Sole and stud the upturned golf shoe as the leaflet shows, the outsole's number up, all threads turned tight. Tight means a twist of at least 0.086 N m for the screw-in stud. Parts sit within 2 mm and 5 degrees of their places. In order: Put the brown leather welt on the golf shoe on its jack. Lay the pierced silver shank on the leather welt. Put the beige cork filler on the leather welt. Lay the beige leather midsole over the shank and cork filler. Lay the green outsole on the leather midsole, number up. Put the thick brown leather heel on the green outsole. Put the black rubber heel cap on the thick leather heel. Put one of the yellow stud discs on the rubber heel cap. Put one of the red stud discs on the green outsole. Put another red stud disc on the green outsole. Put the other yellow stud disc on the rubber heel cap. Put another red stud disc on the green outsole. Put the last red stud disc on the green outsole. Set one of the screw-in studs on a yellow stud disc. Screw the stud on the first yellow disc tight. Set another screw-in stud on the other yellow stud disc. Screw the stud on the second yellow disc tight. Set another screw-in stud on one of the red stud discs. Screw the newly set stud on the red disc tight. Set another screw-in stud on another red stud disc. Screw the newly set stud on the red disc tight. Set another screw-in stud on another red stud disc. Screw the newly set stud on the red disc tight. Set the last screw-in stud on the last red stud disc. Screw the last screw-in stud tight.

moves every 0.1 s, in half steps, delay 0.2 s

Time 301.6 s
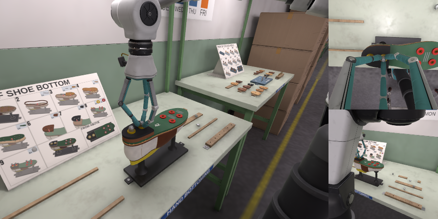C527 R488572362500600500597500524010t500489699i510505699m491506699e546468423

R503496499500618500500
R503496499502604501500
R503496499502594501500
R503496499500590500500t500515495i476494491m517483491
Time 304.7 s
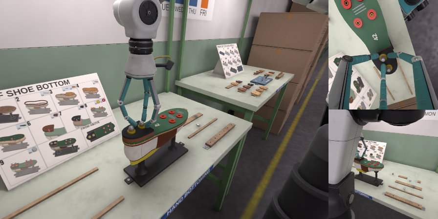C527 R488569362500600500485500401034t500477700i521511700m480512700e546456417

R507458582500476500500
R508488610500468500500
R510518623500460500500
R511534628503454499500
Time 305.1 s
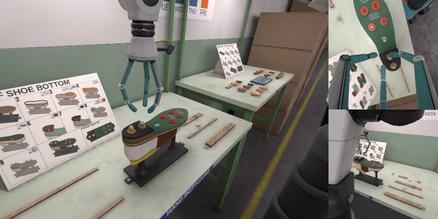C527 R489562371500600500494500400037t500475699i522512700m478513700e550452423

R510544625503448499500
R508548623502446501500
R510552619500444500500e542560572
R510554619500444500500e541568568
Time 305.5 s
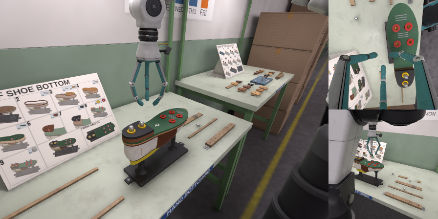C527 R491569396500600500525500403037t500475699i522512700m478513700e559459440

R510560617502442501500e541570562
R508566616502442501500e534566549
R508572610502444501500
R510578606502446501500
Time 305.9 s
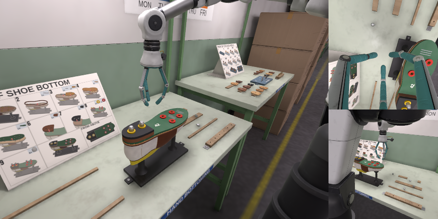C527 R492578414500600499552500415037t500475699i522512700m478513700e565467449

R508586597502450501500
R508594591502452501500
R507600574502458501500
R504604558502464501500
